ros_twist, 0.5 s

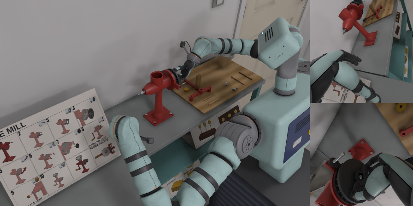R 511 104 1008, -2 100 -2, -6 -2 -100, 16, tips 13 19 91, 14 58 92, 5 38 53. L 336 445 984, 0 0 -100, -77 64 0, 81, tips 13 10 103, 18 -89 104, 3 -89 105. Base. Camera -236 818 1779, 58 -47 -67, -63 -77 0

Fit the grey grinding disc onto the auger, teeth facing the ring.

right_twist: {linear: {x: 0.000, y: 0.018, z: 0.000}, angular: {x: 0.00, y: 0.00, z: 0.00}}
right_gripper: {position: 0.015}
right_thumb: {thumb_x: -0.001, thumb_y: -0.021, thumb_z: 0.007}
right_index: {index_x: -0.004, index_y: 0.027, index_z: 0.012}
right_middle: {middle_x: 0.000, middle_y: 0.000, middle_z: 0.000}
left_twist: {linear: {x: 0.000, y: 0.000, z: 0.000}, angular: {x: 0.00, y: 0.00, z: 0.00}}
left_gripper: {position: 0.081}
left_thumb: {thumb_x: 0.000, thumb_y: 0.000, thumb_z: 0.000}
left_index: {index_x: 0.000, index_y: 0.000, index_z: 0.000}
left_middle: {middle_x: 0.000, middle_y: 0.000, middle_z: 0.000}
cmd_vel: {linear: {x: 0.000, y: 0.000}, angular: {z: 0.000}}
